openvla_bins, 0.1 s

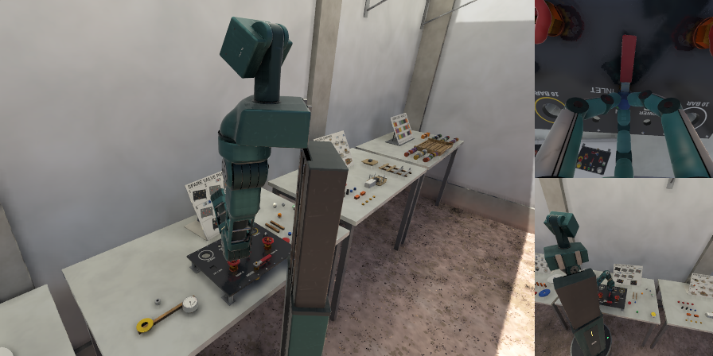R -135 283 1285, -4 90 43, -94 11 -32, 11, tips 0 -14 152, 13 7 151, -11 6 151. Base. Camera 899, 4 -91 -42

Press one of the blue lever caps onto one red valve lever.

128 130 129 128 128 128 28 128 128 128 128 128 128 128 128 128 128 128 128
